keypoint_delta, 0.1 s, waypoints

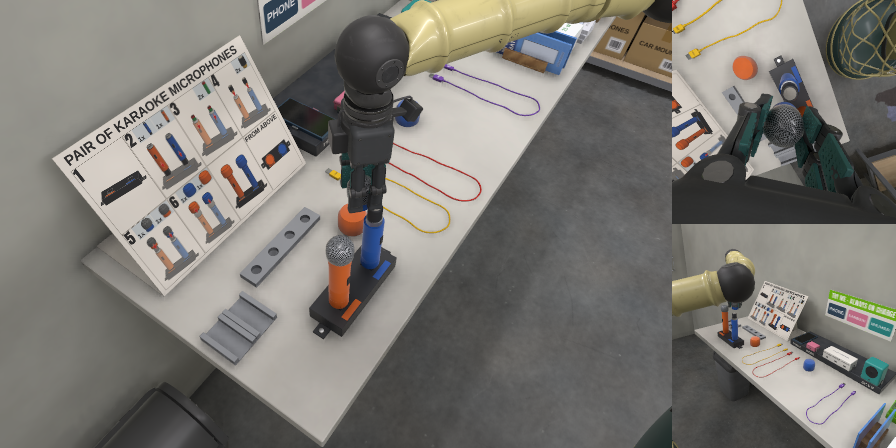R 43 575 521, -1 100 0, 21 0 -98, 40. Base. Camera 815, 1 79 62, 100 -1 0

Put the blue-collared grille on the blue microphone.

R521506503508501462492500540 B500500500
